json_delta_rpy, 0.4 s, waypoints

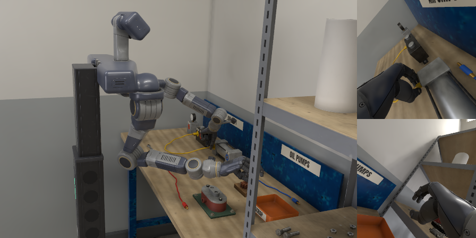R 459 -400 177, 71 -50 -50, 41 -29 87, 26, tips 15 27 124, 24 68 125, 7 68 125, -10 40 66, -21 39 60. L 571 246 53, 0 0 -100, 0 -100 0, 7, tips 13 -36 123, 23 -60 126, 7 -57 126, -10 -43 56, -22 -42 51. Base. Camera -247 -1439 745, 33 90 -28, 94 -34 3

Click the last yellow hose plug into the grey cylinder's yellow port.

{"right": {"position": {"x": 1.0, "y": -0.1, "z": -0.5}, "thumb": {"thumb_x": 0.3, "thumb_y": 0.7, "thumb_z": 0.0}, "middle": {"middle_x": 0.0, "middle_y": -0.6, "middle_z": 0.0}, "ring": {"ring_x": -0.1, "ring_y": 0.0, "ring_z": -0.5}, "little": {"little_x": 0.3, "little_y": 0.0, "little_z": 0.1}}, "left": {"position": {"x": 1.4, "y": 0.2, "z": -0.9}, "rotation": {"roll": -0.2, "pitch": -0.5, "yaw": -0.4}, "grip": 0.00, "thumb": {"thumb_x": 10.3, "thumb_y": -48.2, "thumb_z": -32.6}, "index": {"index_x": -4.6, "index_y": 27.6, "index_z": -14.4}, "middle": {"middle_x": -3.0, "middle_y": 26.7, "middle_z": -16.8}, "ring": {"ring_x": -0.4, "ring_y": -0.6, "ring_z": -0.2}, "little": {"little_x": 0.4, "little_y": 0.0, "little_z": -0.1}}}
